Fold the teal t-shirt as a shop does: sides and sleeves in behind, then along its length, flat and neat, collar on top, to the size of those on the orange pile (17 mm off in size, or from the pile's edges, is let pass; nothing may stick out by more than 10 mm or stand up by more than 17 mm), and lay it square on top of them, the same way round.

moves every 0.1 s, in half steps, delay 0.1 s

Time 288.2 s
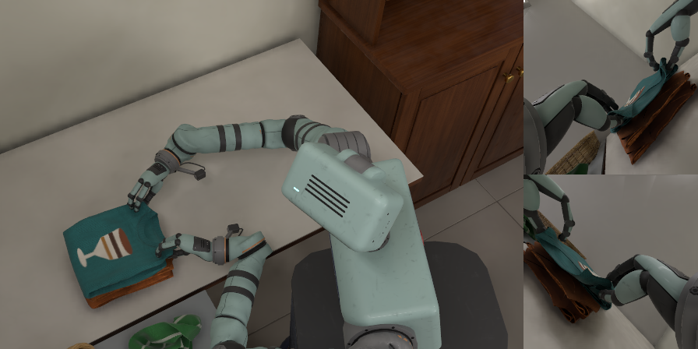C553 R427813462456566439461425447014t513526605i518553605m503553605e524805514 L445813430419559497559581502014t513474605i518448605m504448606e485795358

R500492494500502500500t500493500i500506500m500506500 L498492499500498500500t500506500i500494500m500494500
R500492494500502500500t500498500i500502500m500501500 L498494499500498500500t500501500i500499500m500499500
R499494496t500494500i500506500m500506500 L499494498t500506500i500494500m500494500
Ri500505500 Lt500506500i500495500m500495500
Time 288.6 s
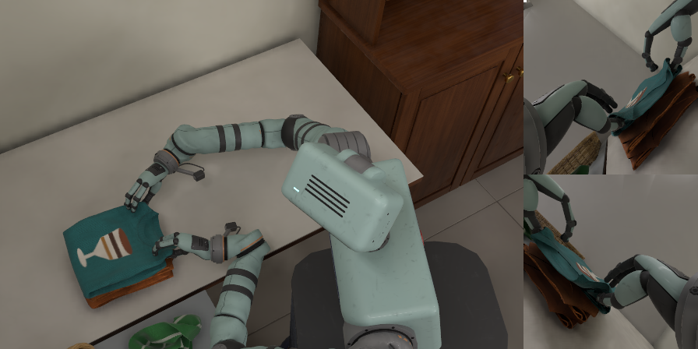C553 R426812461455566439461425448026t513520605i518559605m503559605e524805514 L444812430419559496559581503024t513479605i518442606m504442606e485795359

Li500495500
R502498499t500498500 L501498498
L502498499
R506496502 L506498500
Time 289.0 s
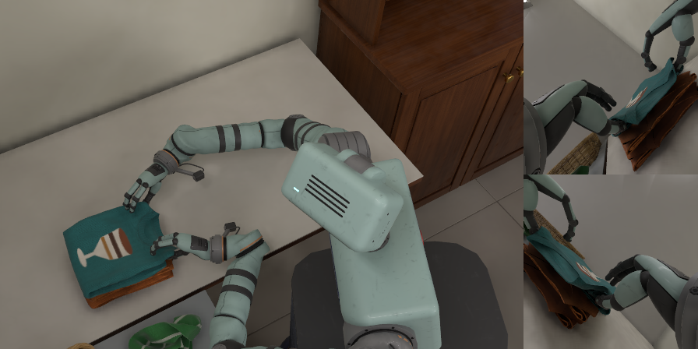C553 R426812461455566439461425448031t513518605i518562605m503561605e524805514 L444812430419559496559581503032t513483605i518439606m504439606e485795359

R510496503 L510498503
R513496504 L513496504
R515496507 L515496505
R516496509 L517498505
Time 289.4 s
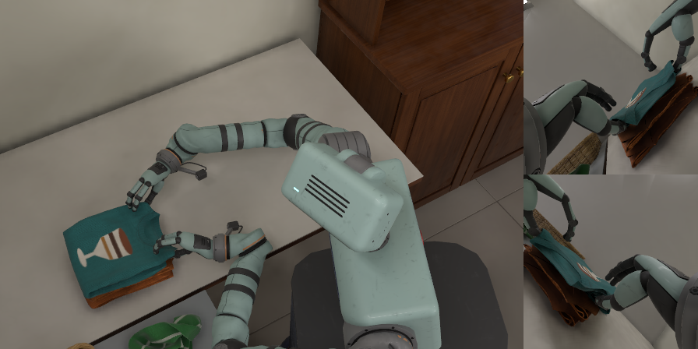C553 R428812462455566439461425448031t513517605i518562605m503561605e526805515 L446812431419559496559581503032t513483605i518439606m504439606e487796360

R516496509 L519498506
R518498510 L521496506
R517498512 L521498506
R517496512502500499500 L519498506
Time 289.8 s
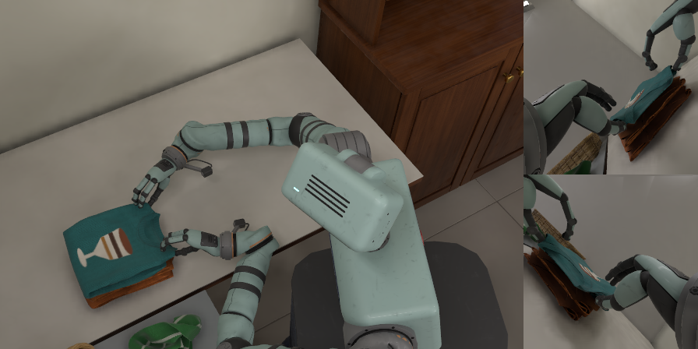C553 R432812465455566439461424448031t513517605i518562605m503561605e530805516 L450812433419559496559581503032t513483605i518439606m504439606e489798362

R516496509 L519496506501502498500
R513496506 L517496505e502498507
R511496505 L515498505e500496506
R507496504 L512498502
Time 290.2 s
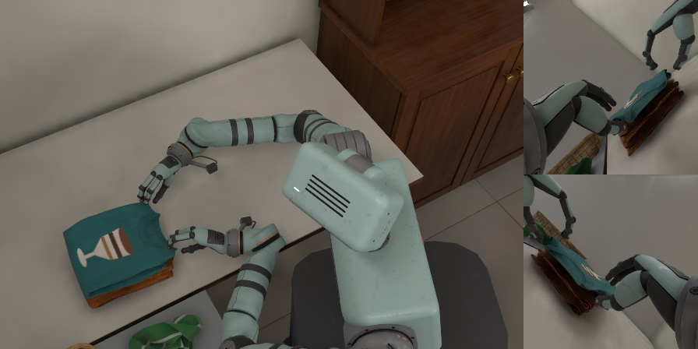C553 R434812467455567440460425447031t513517605i518562605m503561605e533804517 L454813435420560497560580503032t513483605i518439606m504439606e490799363

R505490504502502499500 L510494501501502498500
R504484501506502495500i500499500 L509492498
R502476499508502494500e493464523 L507490496499502498500
R502468501508502494500t500501500e492454527 L507488498499504498500
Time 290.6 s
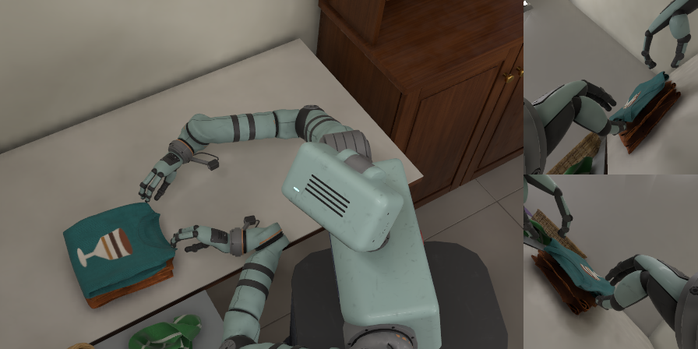C553 R435810468456570443457429445031t513517605i518561605m503561605e533799521 L455812435421561498561579502032t513483605i518439606m504439606e490799363

R502466501511504493500 L507488498501504498500
R501468498511504491500 L507488498501502498500
R494470492511504491500m500499500 L507490498501502498500
R489470488511504491500
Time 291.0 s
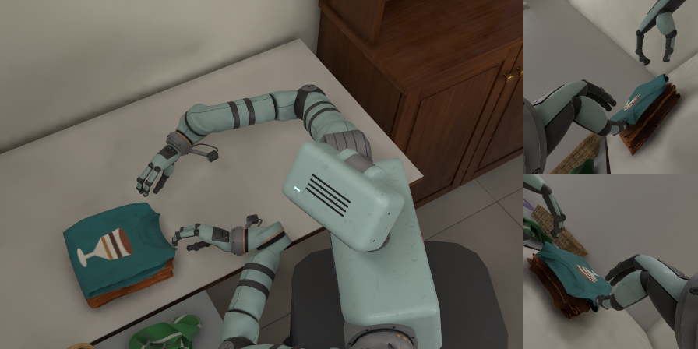C553 R434803468460577450451436441030t513518605i518561605m503561605e530787526 L456810435422562500562578500032t513483605i518439606m504439606e489799362

R480470482514506489500t500505499i500498500m500498500 L502494499
R471472477514506488500t500501500
R466472473514506488500t500504500
R461472470516508488500t500499500i500501500
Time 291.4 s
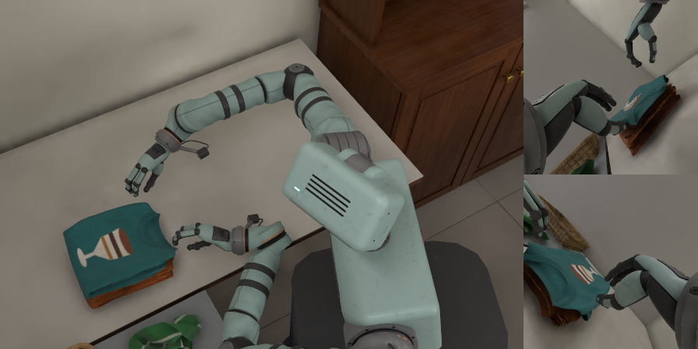C553 R428798463466585460443448437026t513521604i518559605m503559605e520771528 L456810435422563500563578500032t513483605i518439606m504439606e489798362

R459474469516510488500i500499500m500499500
R459478469515508486500t500499500i500501500
R459484469513508485500i500499500
R459490469512508487500t500501500i500499500m500499500
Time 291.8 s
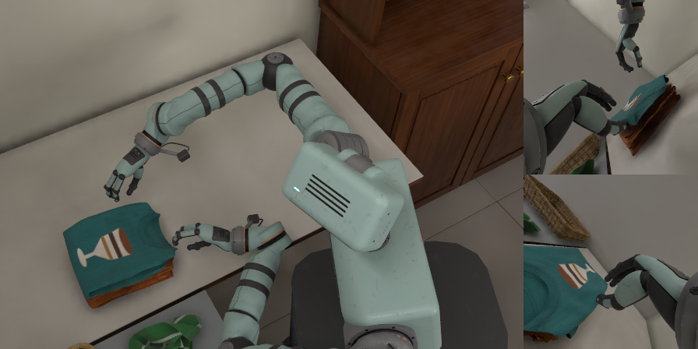C553 R417795457474593474433463436026t513520604i518559605m503558605e506762524 L456810435422562500562578500032t513483605i518439606m504439606e489799362

R461494471514508488500t500504500i500498500m500499500
R461498471514510488500t500501500
R457502468512510487500t500502500i500498500m500499500
R456506466513510485500t500499500i500501500
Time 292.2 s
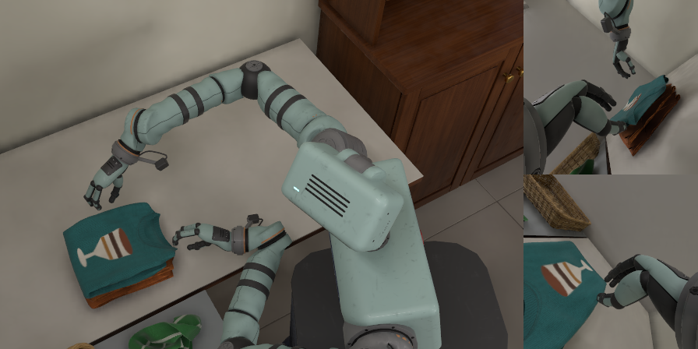C553 R407796451483597485425477438022t513522604i518557605m503557605e494763516 L456810435422562500562578500032t513483605i518439606m504439606e489799362

R458508466513510485500i500499500
R459506469512508487500t499500500i500500501
R462506472512508489500t500501500i500499500
R468506476509508490500
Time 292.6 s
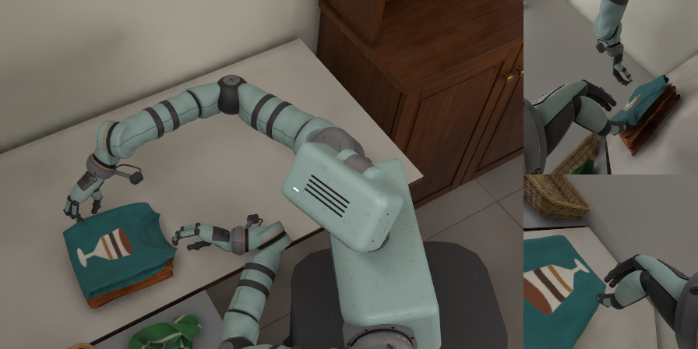C553 R399798446492599494420490441022t512522604i518557606m503557605e482763504 L456810435422563500563578500032t513483605i518439606m504439606e489799362

R479502481506506493500
R489500488503502497500
R496498493502500499500
hold
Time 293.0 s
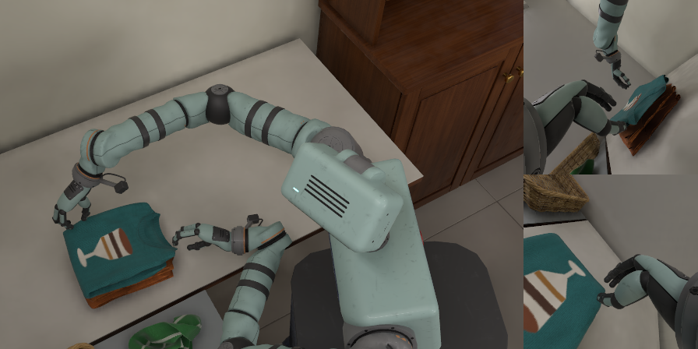C553 R396799443496600497418495442021t513523604i518556605m503557605e477762498 L456810435422563500563578500032t513483605i518439606m504439606e489799362

hold
hold
R502502499
R502510501
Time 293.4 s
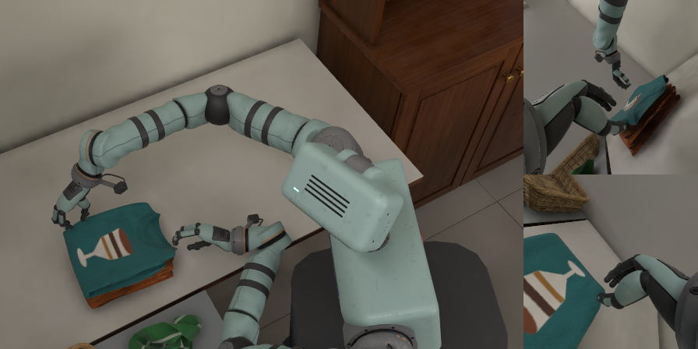C553 R396800443496600497418495442021t513523604i518556605m503557605e477763498 L456810435422562500562578500032t513483605i518439606m504439606e489799362

R502516501501500498500
R500520500
R501522498
R502520499
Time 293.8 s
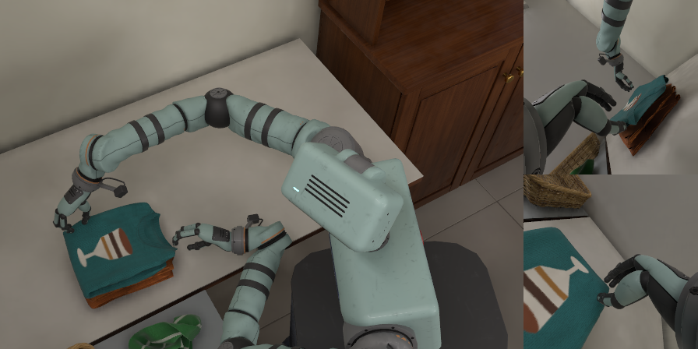C553 R395806443497600497418496442021t513523604i518556605m503557605e477765498 L456810435422563500563578500032t513483605i518439606m504439606e489799362

R504516499
R502512499
R502512499
R502514499
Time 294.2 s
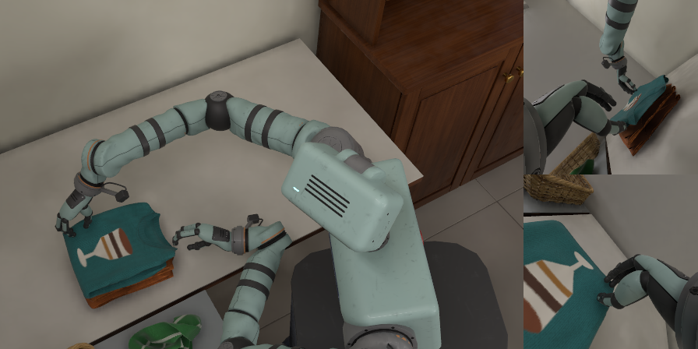C553 R395809444497600497418496442021t513523604i518556605m503557605e478767497 L456810435422562500562578500032t513483605i518439606m504439606e489799362

R503512497
R503510497
R503510497
R502508499
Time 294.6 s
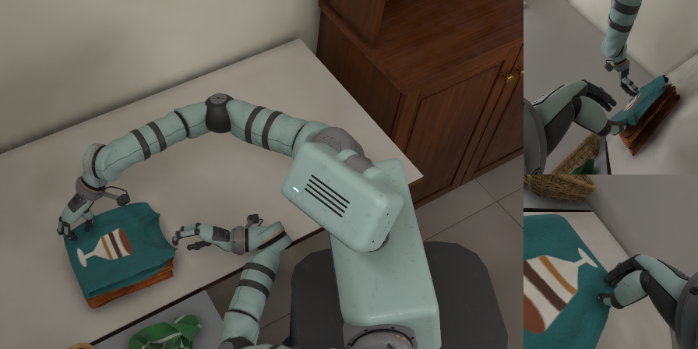C553 R395812443497600497418496442021t513523604i518556605m503557605e478769497 L456810435422562500562578500032t513483605i518439606m504439606e489799362

R502506499
R502506499
R502504499t500499500
hold
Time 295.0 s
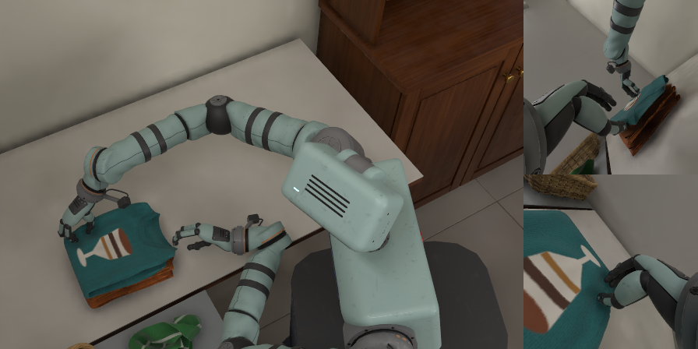C553 R395814443497600497418496442021t513523604i518556605m503557605e478770497 L456810435422562500562578500032t513483605i518439606m504439606e489799362

R502500499
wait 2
Rm500499500
hold
Rt500499501i500501501
hold
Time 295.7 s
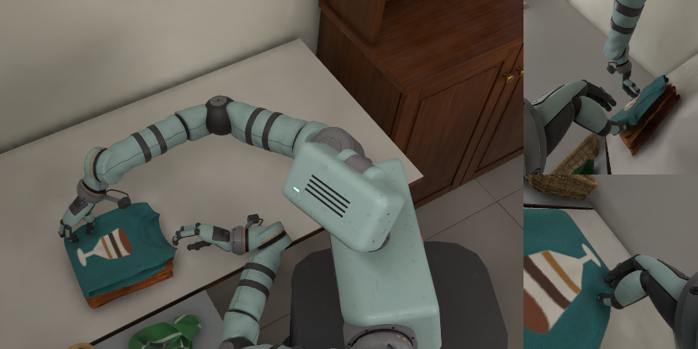C553 R395814443497600497418496442021t513523605i518556606m503556605e478770497 L456810435422562500562578500032t513483605i518439606m504439606e489798362

R502500499
R502502499
R502502499m500501500
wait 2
Rt500498500
Ri501502500
hold
R503496497
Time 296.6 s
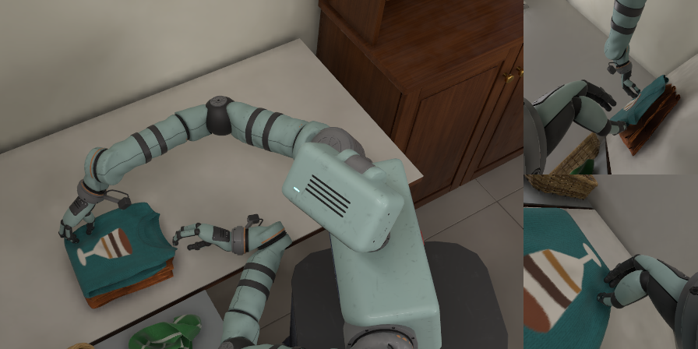C553 R395815444497600497418496442021t513523605i518556606m503556605e478770497 L456810435422562500562578500032t513483605i518439606m504439606e489798362

R503490497i500501500
R502486499
R502482499
R502478499e494484498
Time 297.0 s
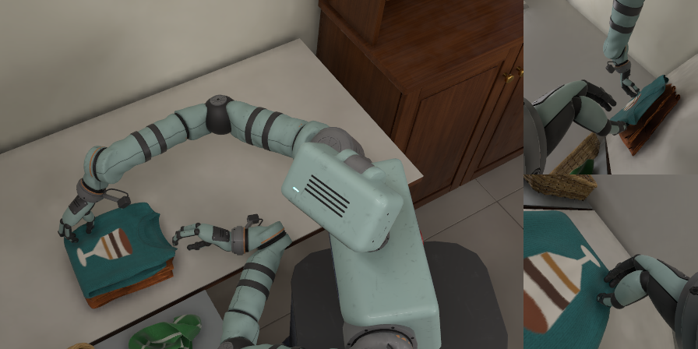C553 R395813443497600497418496442022t512522605i518557606m503557605e478769497 L456810435422563500563578500032t513483605i518439606m504439606e489799362

R502472499e494482498
R504466499t500501500i500499500
R504462499
R504458501
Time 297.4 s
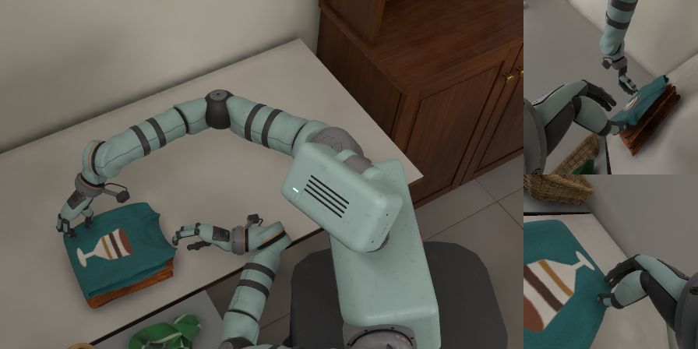C553 R396807444497600497418496442022t513522605i518556606m503557605e478765498 L456809435422562500562578500032t513483605i518439606m504439606e489799362

R506464502
R506472500
R504482499
R502490499
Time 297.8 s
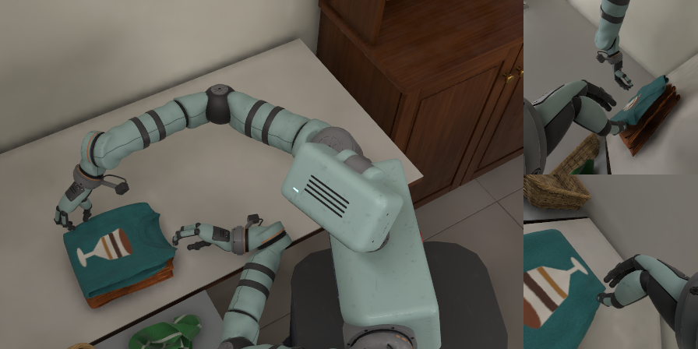C553 R396801444497600497418496442021t513522605i518556606m503557605e478762499 L456810435422562500562578500032t513483605i518439606m504439606e489799362

hold
hold
R504498501501502498500t500499500i500501500 L501492496501500498500
R505498506t500498500i500502500m500502500 L501484496500502494500
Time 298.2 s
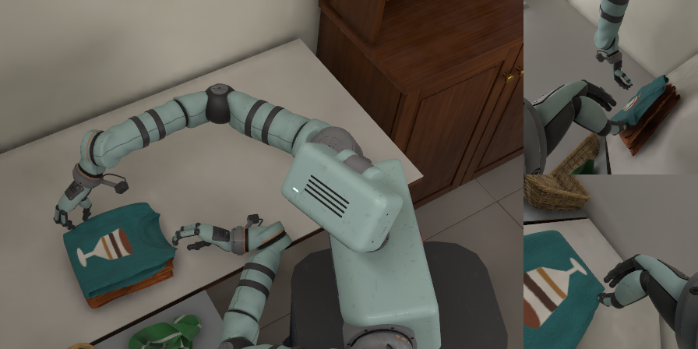C553 R396801445498600497418497443022t513522605i518557606m503557605e478762499 L456809435423564500564577500032t513483605i518439606m504439606e489799362

R505496510502502501500 L501476496500502492500
R507496517502504501500t500498500i500502500m500502500 L499472496499502489500e485480493
R510498522500506500500t500496500i500504500m500503500 L497472495500504487500e481476492
R510498524500506500500t500498500i500502500m500502500 L497472495500504485500t500499500i500501500e486482492
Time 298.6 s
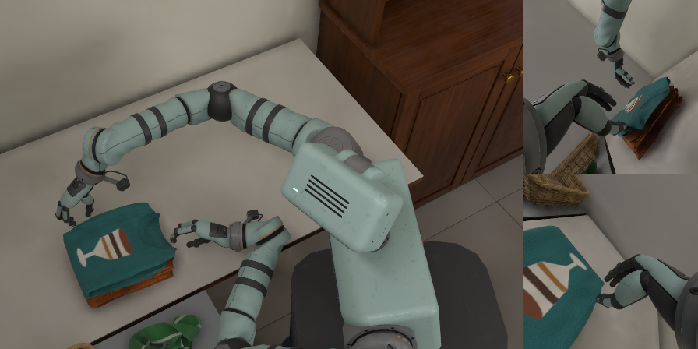C553 R398801449497600498416497446028t512519605i518560606m503560605e480762502 L456804434429570502570571498032t513483605i518439606m504439606e487796360

R509498526500506500500t500495500i500505500m500505500 L493476494500504485500e486484492
R510498528500506500500t500498500i500501500m500502500 L488478492499504483500
R510500528500506500500t500494500i500506500m500506500 L479480487499504481500
R511498526500506500500t500498500i500501500m500501500 L471480485499504481500m500501500
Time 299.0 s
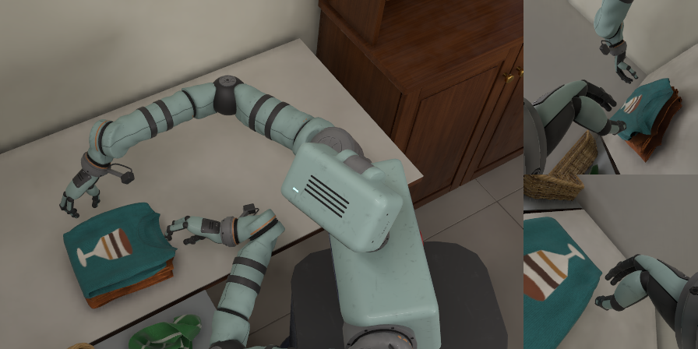C553 R399801455497600498414497449035t512516605i518563606m503563605e483761506 L453800433438578504578562496031t513482605i518439606m504439606e484792358

R510500524500506500500t500494500i500506500m500506500 L468482482498504479500
R509500519500504500500t500498500i499501500m500501500 L464484481499506477500t500499500e475464472
R508500515500504500500t501495500i499505500m500505500 L460484480499506477500e476460470
R507500511t501498500i500502500m500501500 L460486480499504477500i500501500e481464473
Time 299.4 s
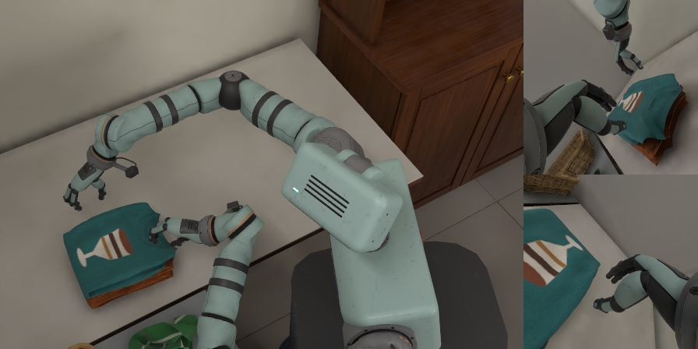C553 R400802459497600498412496453043t512511605i518567606m503567605e486761509 L445798429453588505588548491030t513482605i518439606m504440606e479786352

R505504506t500496500i500504500m500503500 L464490481499504477500e484470476
R504508501502502501500t500498500i500502500 L466494481498504479500m500501500e485474481
R504512499t500498500i500502500m500502500 L465498483498504479500
R504518499m500502500 L465502485498504479500t500499500
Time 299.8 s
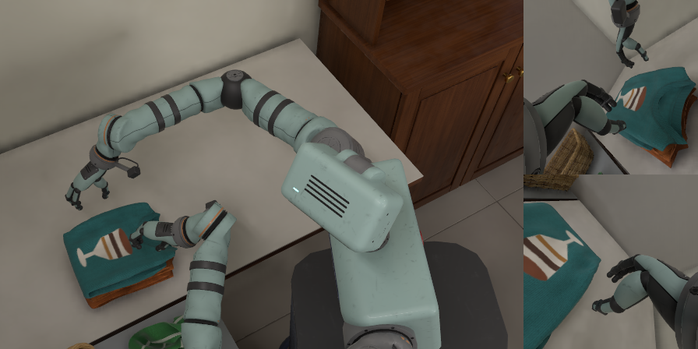C553 R401805461497600499411497454049t513508605i518570606m503570605e486762509 L437798426469595504594531488029t513481605i518440605m504440605e476780348

R504522499t500499500 L466506488496504478500
R504524501501502498500t500499500i500501500 L466512488497504476500i500501500
R504524501 L466514488498504479500
R502524499 L469516491498504480500
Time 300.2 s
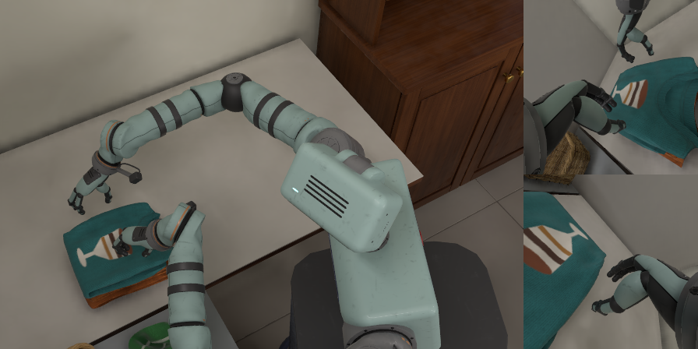C553 R401811461498600499411497454051t513507605i518571606m503571605e487764509 L429801423486599502598514484027t513481605i518441605m504441605e475777347

R502522499 L479516494498504485500
R504518499501500498500 L487514494498502491500
R504512499 L495514496499500496500
R503506497 L501516498
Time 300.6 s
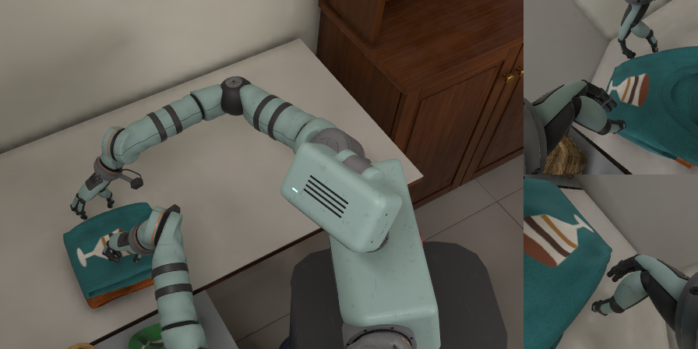C553 R402816461499600499411498454052t513507605i518572606m503571605e487766509 L426805423495600501598505483027t513481605i518441605m504441605e475777348

L502518499500500500500
R503498497 L502518499501500498500
R506496495 L501520498
R506496493 L502520499
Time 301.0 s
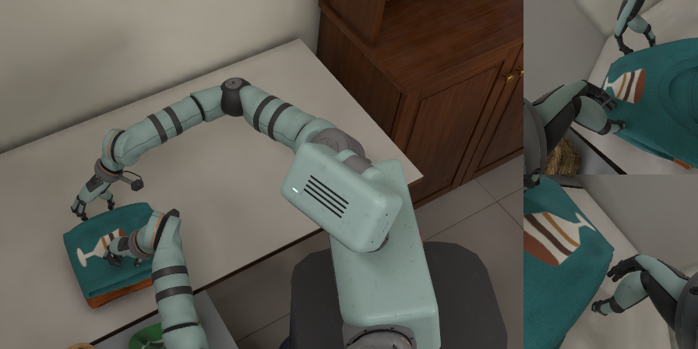C553 R402816461499600499411498454052t513507605i518572606m503571605e486767509 L425810423496600501598504483027t513481605i518441605m504441605e476779348

R507496492 L502516499500500500500
R507496492 L501514498
R504496493 L502510499
R504496495 L502504499
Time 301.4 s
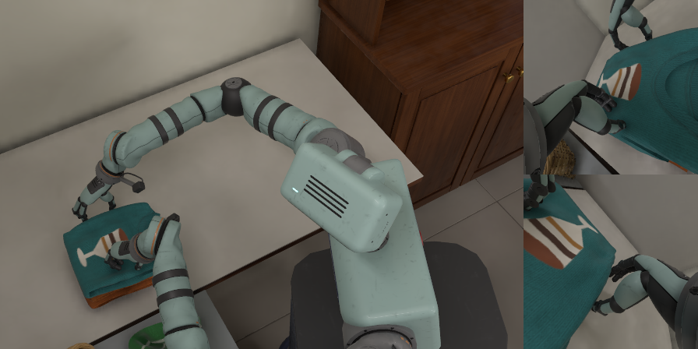C553 R402816459499600499411498454052t513507605i518572606m503571605e486767509 L425814423496600501598504483027t513481605i518441605m504441605e476781348

L503500497
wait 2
Lt500500499
hold
R503496497 L502498499
R504496495
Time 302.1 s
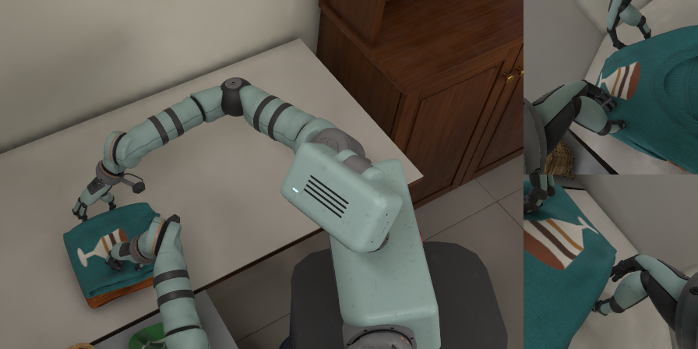C553 R403816459499600499411498454052t513507605i518572606m503571605e486767509 L425814423496600501598504483027t513480604i518441605m504441605e476781348

R504496495 L502498499t499500500
R506496495
R506496493
L503498497
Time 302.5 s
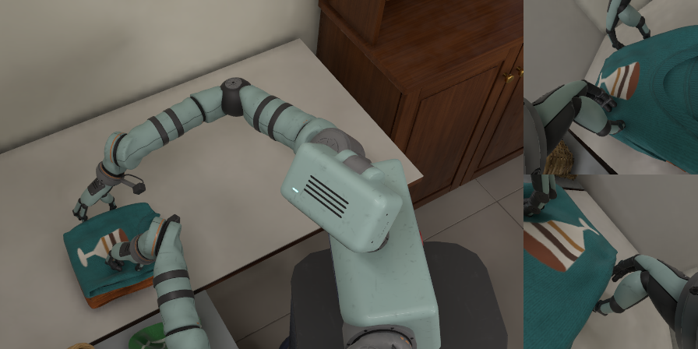C553 R403816458499600499411498454052t513507605i518572606m503571605e487767509 L425814423496600501598504483027t512480604i518441605m504441605e477781348

R504496495
R504496495 L503498497t500500501
R504496495 L504498495
R506496495
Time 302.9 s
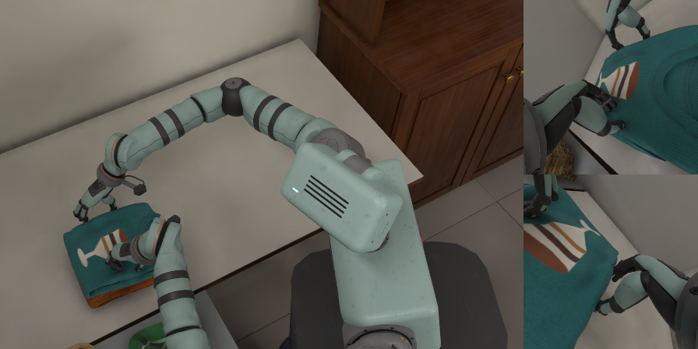C553 R403816458499600499411498454052t513507605i518572606m503571605e486767509 L426815422496600501598504483026t512480605i518441605m504441605e477781348

R506496493 L504496495
L504496495
R504496495 L504498495
R504496495 L506498495m499501499
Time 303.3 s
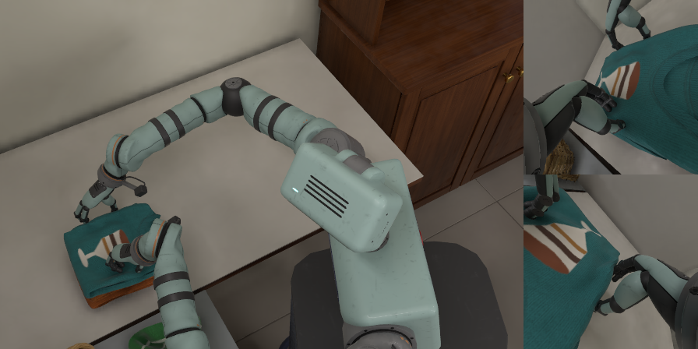C553 R404816457499600499411498454052t513507605i518572606m503571605e486767509 L426814422496600501598504483026t512480605i518441605m504441605e477782347

L506496495t500501500
R503496497
R503496497 L503498497
R503496497 L504498495
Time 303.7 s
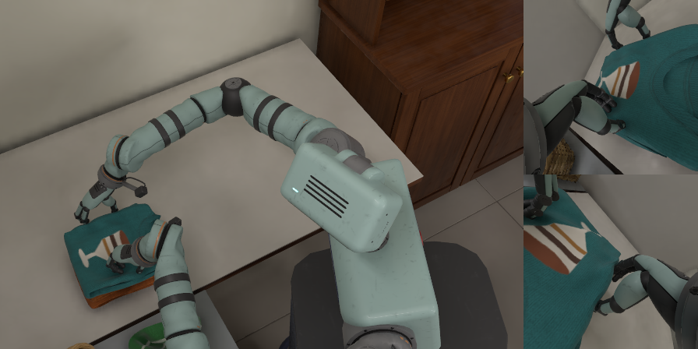C553 R404816456499600499411498454052t513507605i518572606m503571605e486767509 L426815421496600501598504483026t513480605i518441605m503442605e477782346

R503496497
L503496497m501499501
Lt501501499
hold
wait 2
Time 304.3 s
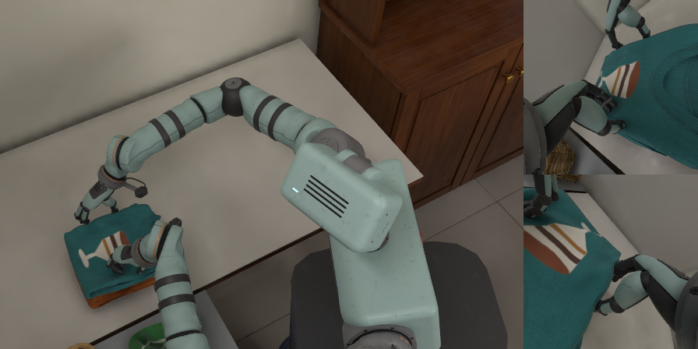C553 R404816456499600499411498454052t513507605i518572606m503571605e486767509 L426814421496600501598504483027t513481605i518441605m503441605e477782346

hold
Lt499500501
Li500499500
hold
hold
hold
Li500501500m499500500
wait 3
R502496501 Lt500499500
R499496502
R498494506 Lm501501500
R498494506
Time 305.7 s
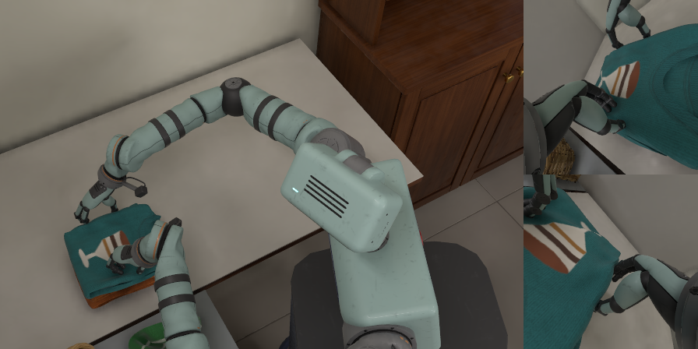C553 R404816457499600499411498454052t513507605i518572606m503571605e486767509 L426814421496600501598504483026t513480605i518441606m503441605e477782346

R498494506
R499492504 Lt499500499
R500486500 Lm500500499
R501478498t500501500i500499500m500499500 Lt499501499
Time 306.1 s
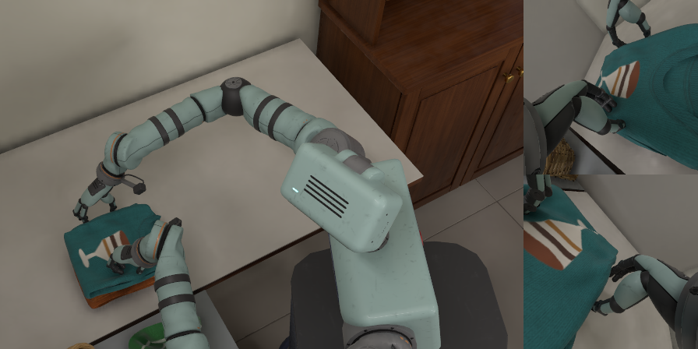C553 R403815458499600499411498454052t513507605i518572606m503571605e486766509 L426814421496600501598504483026t513480604i518441606m504442605e477782346

R499468496t500503500i500498500 Lt500501500
R499460496500498500500t500501500i500499500m500498500
R497458495t500501500m500499500 Lm500500501
R496460493500496500500t500506500i500496500m500497500
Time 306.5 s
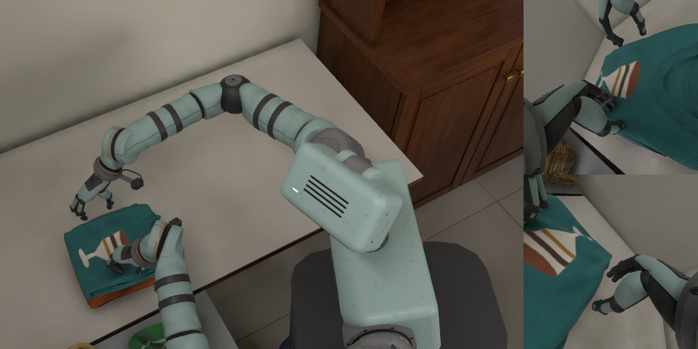C553 R402808458499600499411498454049t513509605i518570606m503570605e486763509 L426814421496600501598504483027t512480604i518441606m504441605e477782346

R496470493t500499500i500500499m501500500
R496478493500496500500t500504500i500497500m500498500
R495486490t500501500i500498500m500498500 Lt500500501
R494492486501496502500t500503499m500499500
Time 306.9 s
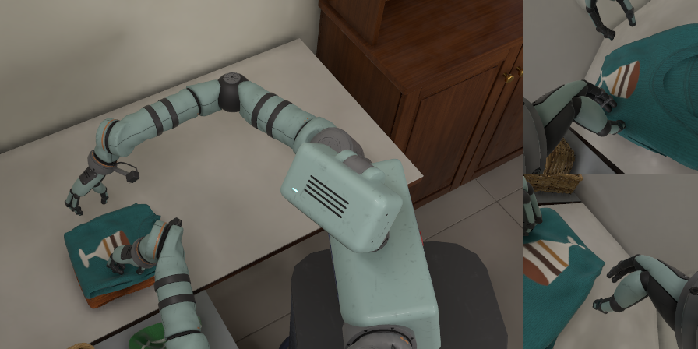C553 R401803456499600498413498451044t513511605i518568605m503569605e484762507 L426814421496600501598504483027t512480604i518441606m504441605e477782346

R492496479501496502500t500507499i500495500m500497500 Lm500499500
R492496472499496502500t500504500m500495500
R490496470499494502500i500496500m500495500
R490496470500494500500t500502500m500499500
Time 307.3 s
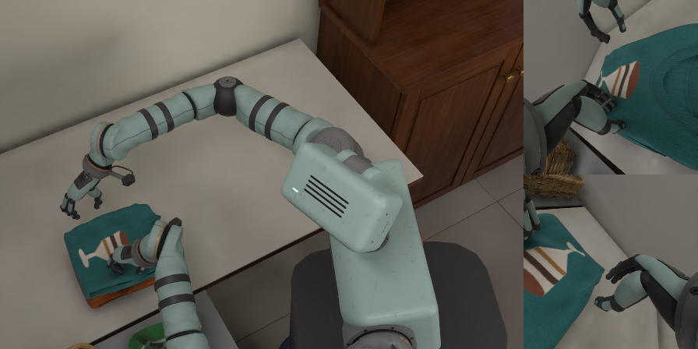C553 R398803451498600499415497448034t513517605i518563605m503564605e481763503 L426814421496600501598504483027t512480605i518441606m504441605e477782346

R494496471500494500500t500507499i500495499m500498499 Lt501500500m499500500
R496496472499496502500t500500499i500499500m500499500
R496496478499496502500t500503500i500497500m500498500
R498498485t500499500i500500501
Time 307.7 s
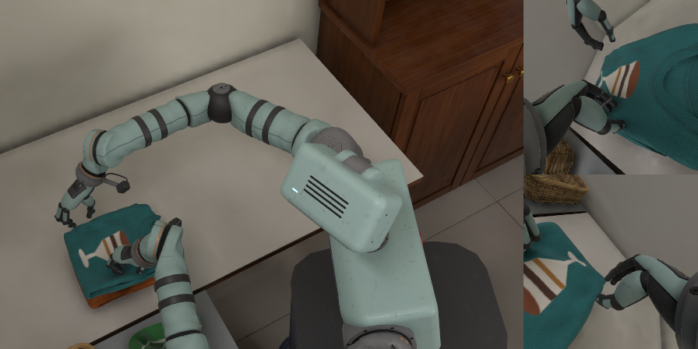C553 R396803446498600498417497445029t513520604i517560605m503562605e478764499 L426814421496600501598504483026t513480605i518441606m503441605e477782346

R500500492t500501500i500499500
R504504495499498502500t500499500m500498500 Lt500500499
R503508497 Lm501500500
R503514497i500501500
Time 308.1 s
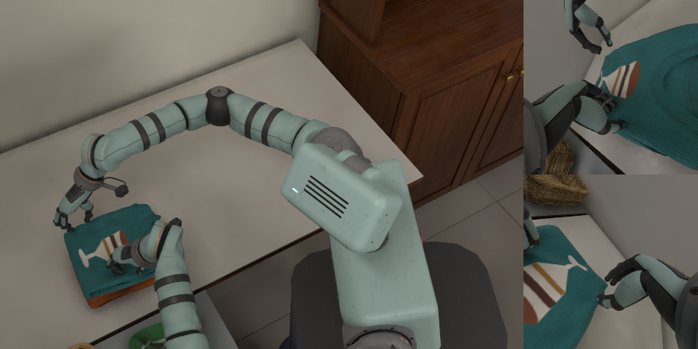C553 R396804444497600498418496444027t513520604i517559605m503561605e478765499 L426814421496600501598504483026t513480604i518441606m503441605e477782346

R503518497
R503520497500498500500
R503522497
R503522497
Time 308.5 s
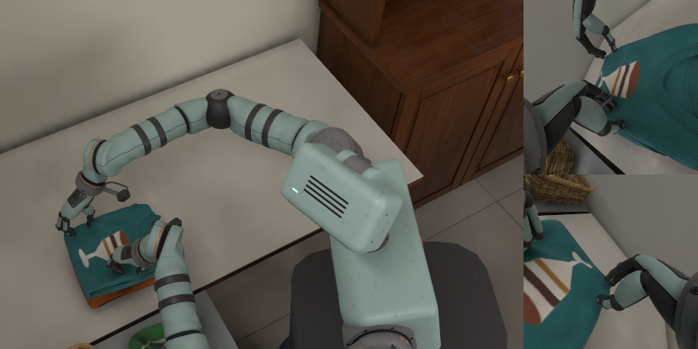C553 R396810444497600498418496443028t513519604i517560605m503560605e478767498 L426814421496600501598504483026t513480604i518441606m504441605e477782346

R503518497
R502516499
R502512499
R502508499
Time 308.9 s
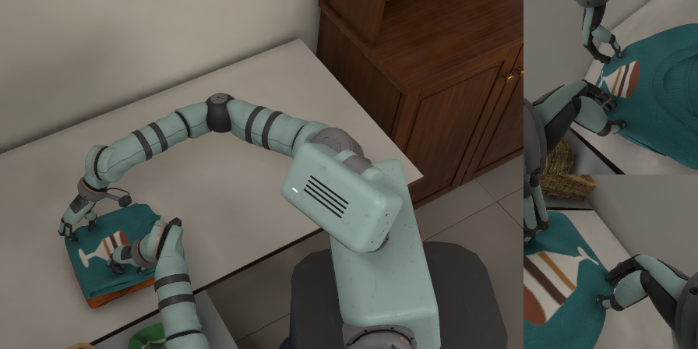C553 R396814444497600498418496443028t513519604i517560605m503560605e478770498 L426814421496600501598504483026t513480604i518441606m504441605e477782346

Lm499500500
R502500499
Rt500499501
Li500500499
Lm501500500
hold
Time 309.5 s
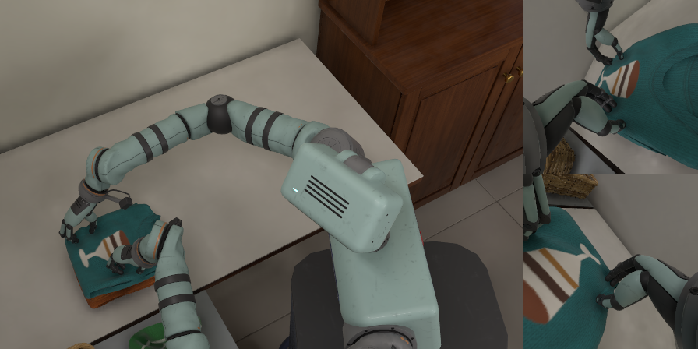C553 R396815444497600498418496443028t513519605i517560605m503559605e478770498 L426814421496600501598504483026t513480604i518441605m504441605e477782346

hold
Lt500498500m500501500
Ri501500500m500501501 Lt500493499i500503500m500503499
Lt500489498i500506499m500504499
Li500506499m500504499
Lt500495499
